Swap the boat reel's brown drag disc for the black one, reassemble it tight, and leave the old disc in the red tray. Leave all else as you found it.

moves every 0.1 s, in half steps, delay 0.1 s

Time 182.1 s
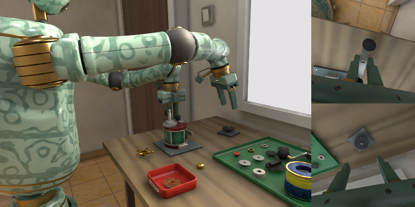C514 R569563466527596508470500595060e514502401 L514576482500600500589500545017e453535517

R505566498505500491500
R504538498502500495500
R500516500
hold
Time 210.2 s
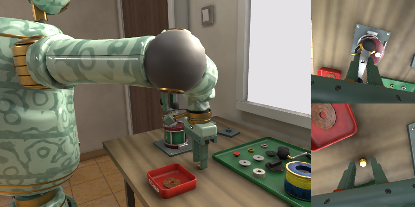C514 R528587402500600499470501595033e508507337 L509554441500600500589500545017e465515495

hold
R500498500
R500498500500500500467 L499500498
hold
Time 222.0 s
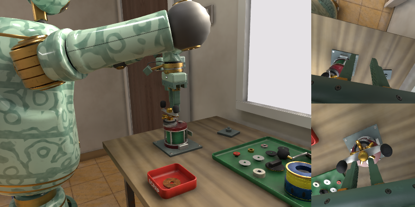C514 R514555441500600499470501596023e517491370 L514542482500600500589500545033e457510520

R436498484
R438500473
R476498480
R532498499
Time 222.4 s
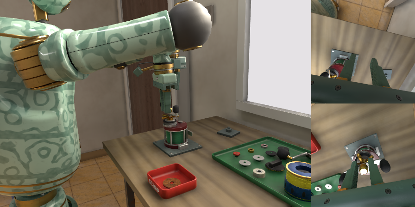C514 R505555439501600499470502595023e517491369 L514542482500600500589500545033e458510520

R565500513
R552500523
R518500521
R484500503
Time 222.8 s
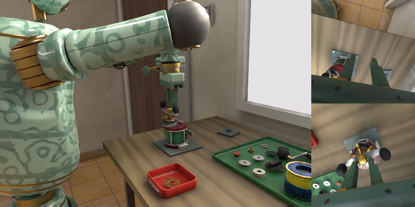C514 R513555441499600499470501596023e517491370 L514542482500600500589500545033e457510520

R468498488
R471498484
R486498493500500500477
hold
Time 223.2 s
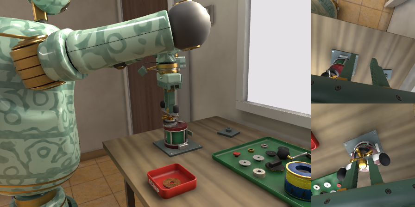C514 R509555440500600499470501595023e517491369 L514542482500600500589500545033e458510520

hold
hold
R500500500502504499500
R500500500502516499500
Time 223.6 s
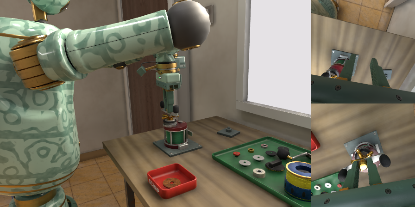C514 R509555440500600499471501596019e517491369 L514542482500600500589500545033e457510520

R500500500500530500500
R500500500500540500500
R498500501500542500500
R498500501500540500500
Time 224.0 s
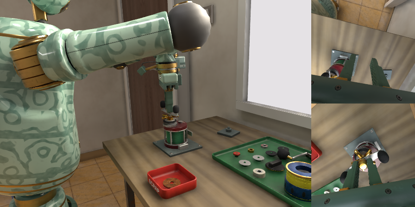C514 R509555440500600499493501600019e517492369 L514542482500600500589500545033e457510520

R498500501500536500500
R498500501500524500500
hold
hold
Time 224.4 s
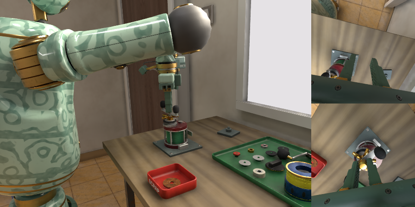C514 R509555440500600499513501599018e517493369 L514542482500600500589500545033e457510520

R500500500500500500515
hold
hold
hold
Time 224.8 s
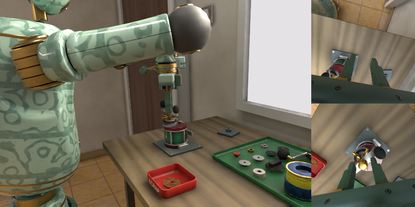C514 R509555440500600499513501599033e517493369 L514542482500600500589500545033e457510520

R497494499
R497478499
R499456498
R499434487
R495424469
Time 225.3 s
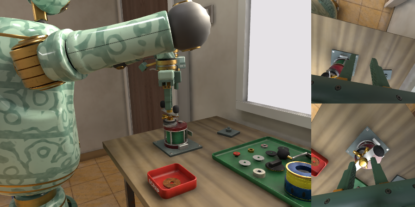C514 R509551440500600499513501599033e517491369 L514542482500600500589500545033e457510520

R493436435e484478435
R491458410e480494409
R493476414e478498416
R495484439e479496437
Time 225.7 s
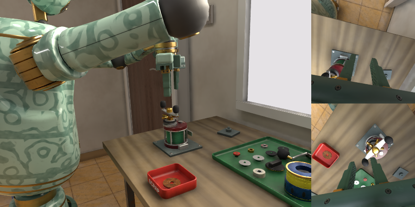C514 R508538428500600499513501599033e513486356 L514542482500600500589500545033e457510520

R495494469
R498498490
hold
hold
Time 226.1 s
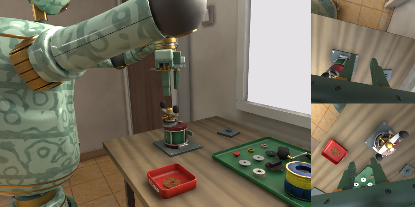C514 R508536420500600499513501599033e511485348 L514542482500600500589500545033e457510520

hold
hold
hold
hold
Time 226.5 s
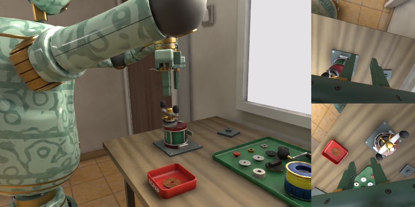C514 R508536420500600499514501599033e511485348 L514542482500600500589500545033e457510520

hold
hold
hold
hold
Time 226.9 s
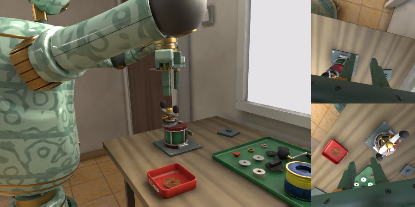C514 R508536420500600499514501599033e511485348 L514542482500600500589500545033e457510520

done
